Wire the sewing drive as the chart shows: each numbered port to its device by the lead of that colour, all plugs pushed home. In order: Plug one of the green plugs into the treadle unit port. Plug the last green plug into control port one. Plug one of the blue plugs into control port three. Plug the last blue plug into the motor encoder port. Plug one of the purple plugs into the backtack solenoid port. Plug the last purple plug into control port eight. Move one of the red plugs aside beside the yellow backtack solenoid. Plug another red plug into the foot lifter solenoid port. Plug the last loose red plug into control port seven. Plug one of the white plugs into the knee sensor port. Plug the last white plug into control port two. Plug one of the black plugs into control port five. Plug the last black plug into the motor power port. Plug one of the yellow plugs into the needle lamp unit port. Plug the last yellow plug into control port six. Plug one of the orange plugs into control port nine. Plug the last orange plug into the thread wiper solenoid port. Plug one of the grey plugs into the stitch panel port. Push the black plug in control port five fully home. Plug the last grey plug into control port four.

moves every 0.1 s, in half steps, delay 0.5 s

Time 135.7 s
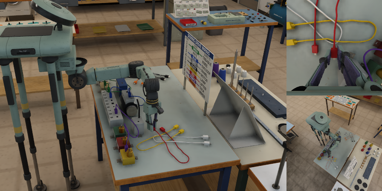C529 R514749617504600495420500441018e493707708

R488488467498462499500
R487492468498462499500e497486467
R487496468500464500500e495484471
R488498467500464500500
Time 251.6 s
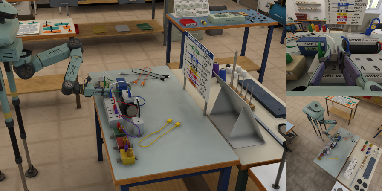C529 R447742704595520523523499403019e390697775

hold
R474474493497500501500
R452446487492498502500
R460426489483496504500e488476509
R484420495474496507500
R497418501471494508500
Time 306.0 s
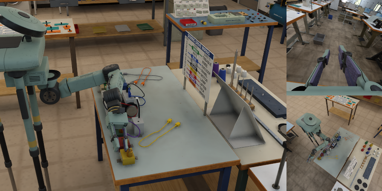C529 R478705517519544412407478470026e460693660

B499494500
B499496500
hold
hold
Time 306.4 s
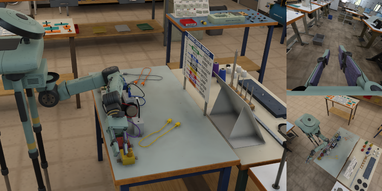C529 R478705510519544412407478469026e460693653

hold
R503502507502498501505
R521512539508492510500
R540524572516486519500
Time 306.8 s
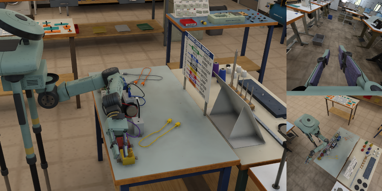C529 R478705507519544412407478470026e460693650

R548528589520484524500e492496547
R547528588520482524500e489488545
R549530592520480524500e488488542
R549530592521478523500
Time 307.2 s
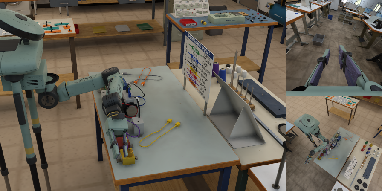C529 R479705508519545413407478469027e460692651

R549530592520478522500
R548528589521478520500e488490530
R549530592521476520500e487484525
R547528591522474518500e487484520
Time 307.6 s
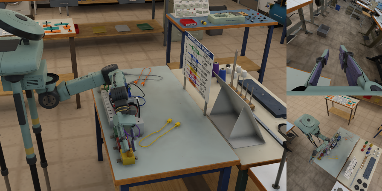C529 R488711525521558422416469455031e458692660

R547528591520474517500e489486517
R550528590520474517500e496500514
R549530592521474515500e501512510
R548530589519474514500e500506507
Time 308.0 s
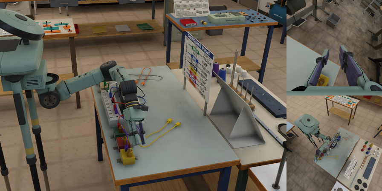C529 R499717545522572435430465438031e456690668

R548528589520472513500e497496505
R548526589521472511500e496488500
R548528589521472511500e495486497
R549528592521470511500
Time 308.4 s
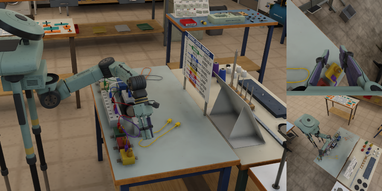C529 R510723564523584451449467421031e454689673

R546528590521470508500
R547528591520470505500
R548528589521470504500e503496488
R548528589521470504500e504496482
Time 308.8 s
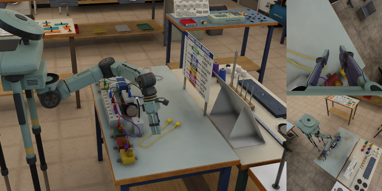C529 R520729584522592468469476408031e453689675

R547526588521470504500e507502478
R546526590522470502500
R547526588522472499500
R545526582518466497500
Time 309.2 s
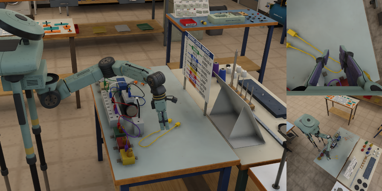C529 R531736604521597487492488401031e454688674

R528516550505438492500e508508479
R510506518491410485500e500494488
R500498500485398479500
R499498497483396478500
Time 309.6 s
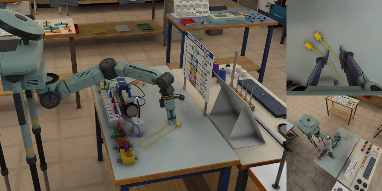C529 R541741623518598507515504401031e455689669

R501500498480392478500
R501502498480394478500e498494499
R500500500480394478500
R498498499482396479500
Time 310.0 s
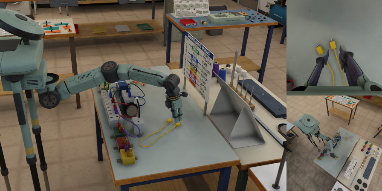C529 R548745635517597518557506418031e457691665

R500500500481394481500e499496494
R501502498479394480500
R500500500480396478500e500494500
R499500502482392479500
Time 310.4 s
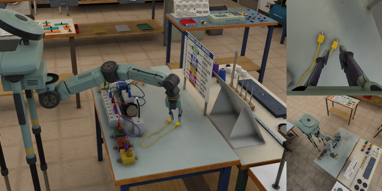C529 R548745635517597519598486484031e457690665

R500500500482392479500e499494494
R501500498480394478500
R500500500480394478500e497490498
R500500500479394480500
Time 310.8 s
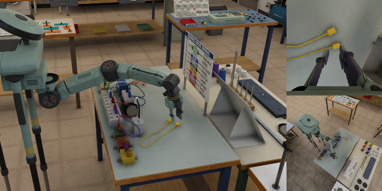C529 R548745634517597518577475559031e457689664

R500498500480394478500
R500500500483402482500e499494494
R500500500489438488500
R500500500
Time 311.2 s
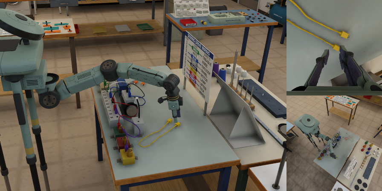C529 R548745634518597519507480598031e457688664

hold
R500500500500500500500
hold
hold
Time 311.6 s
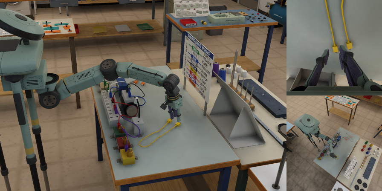C529 R548745635517597519435497576031e456687663

hold
R504524509
R508546517503500499500
R506550513
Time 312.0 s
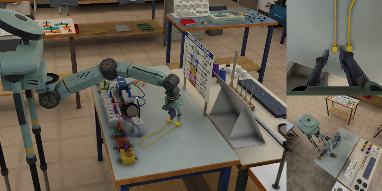C529 R548745635518597518427500569031e456687664

R503538502
R500524500
R500516500
hold
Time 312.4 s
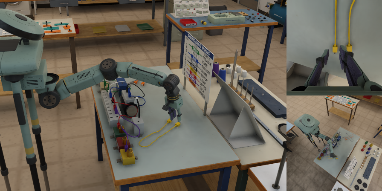C529 R548747635518597518427500569031e456687664

hold
R498500499500502500481
R500500500
hold
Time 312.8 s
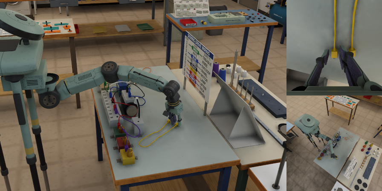C529 R549755637518596520427499569031e457692665

hold
hold
hold
hold
